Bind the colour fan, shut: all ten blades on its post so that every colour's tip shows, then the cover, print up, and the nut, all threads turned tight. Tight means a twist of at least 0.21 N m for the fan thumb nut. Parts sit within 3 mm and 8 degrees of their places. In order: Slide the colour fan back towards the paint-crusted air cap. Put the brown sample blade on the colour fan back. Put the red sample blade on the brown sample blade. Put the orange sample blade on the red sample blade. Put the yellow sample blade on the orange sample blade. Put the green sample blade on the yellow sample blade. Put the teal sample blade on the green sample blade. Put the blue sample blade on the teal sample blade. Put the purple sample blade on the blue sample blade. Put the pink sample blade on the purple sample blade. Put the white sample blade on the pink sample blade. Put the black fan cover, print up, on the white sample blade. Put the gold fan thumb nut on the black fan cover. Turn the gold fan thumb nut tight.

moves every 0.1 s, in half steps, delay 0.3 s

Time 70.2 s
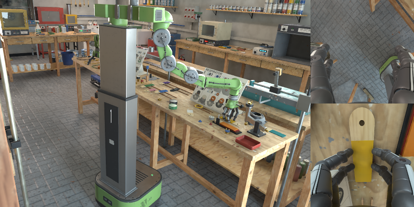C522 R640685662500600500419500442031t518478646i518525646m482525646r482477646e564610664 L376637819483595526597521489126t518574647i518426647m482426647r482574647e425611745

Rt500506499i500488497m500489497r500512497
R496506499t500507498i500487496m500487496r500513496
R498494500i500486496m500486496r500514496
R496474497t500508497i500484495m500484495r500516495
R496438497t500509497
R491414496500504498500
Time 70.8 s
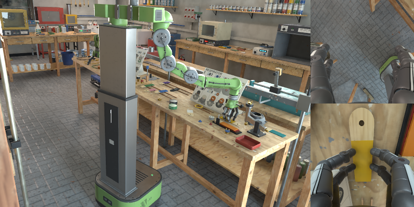C522 R640685662500600500419500442027t518480646i518523646m482523646r482477646e564610664 L376637819483595526597521489126t518574647i518426647m482426647r482574647e425611745

R467426492502528486500
R446452486503554474500
R436472482506568467500
R440482483510572465500
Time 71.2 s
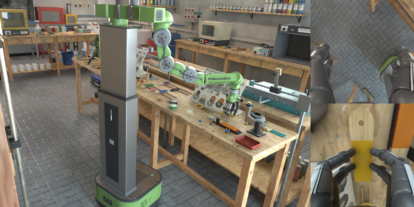C522 R638671661505600500414505448027t518480646i518523646m482523646r482477646e557610664 L377637819483595526597521489126t518574647i518426647m482426647r482574647e425611744

R446490482515576474500
R455492482519578485500
R463492481521580498500
R469494480521580506500
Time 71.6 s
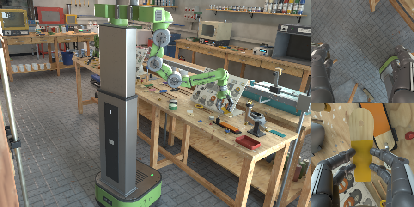C522 R626666657528596498404528498027t518480646i518523646m482523646r482477646e533620664 L376637819483595526597521489126t518574647i518426647m482426647r482574647e425611745

R475494479521580508500
R479494480521580508500
R483494481519582506500
R487494479520580504500
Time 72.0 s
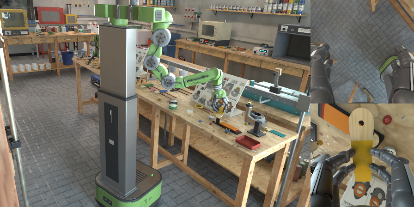C522 R619665653526597497420523556027t518480646i518523646m482523646r482477646e528622664 L376637819483595526597521489126t518574647i518426647m482426647r482574647e425611745

R492496478518580501500
R496496477516582499500
R502496478517582495500
R508496477516580493500
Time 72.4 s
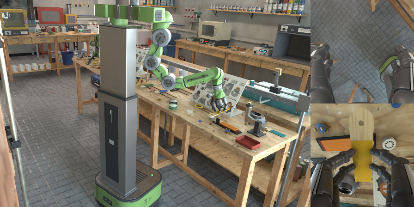C522 R616664649522598497466511593027t518480646i518523646m482523646r482477646e529622663 L376637819483595526597521489126t518574647i518426647m482426647r482574647e425611745

R513498474517580497500
R517498473516580503500
R525504472516578513500
R532508471516574521500
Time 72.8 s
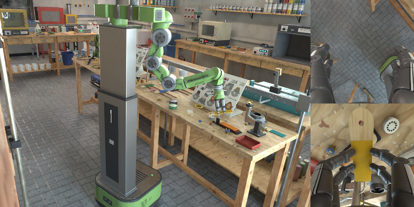C522 R618663644523597495525499597027t518480646i518523646m482523646r482477646e531624662 L376637819483595526597521489126t518574647i518426647m482426647r482574647e425611745

R536510472514568525500
R533512477510556522500
R521516485506532513500
R510520492503512505500
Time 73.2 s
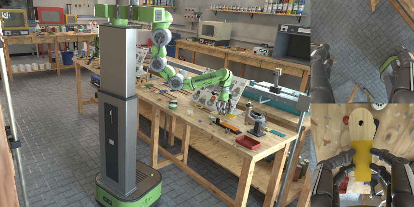C522 R623665638507600498573496569027t518480646i518523646m482523646r482477646e546619658 L376637819483595526597521489126t518574647i518426647m482426647r482574647e425611745

R500514498
hold
hold
hold
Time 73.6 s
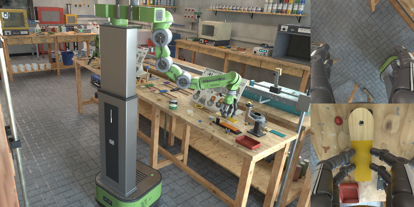C522 R627669636500600500582500557027t518480646i518523646m482523646r482477646e553617656 L377637819483595526597521489126t518574647i518426647m482426647r482574647e425611745

R500504500496500499500
R502510500
R502516502496500501500
R500520502
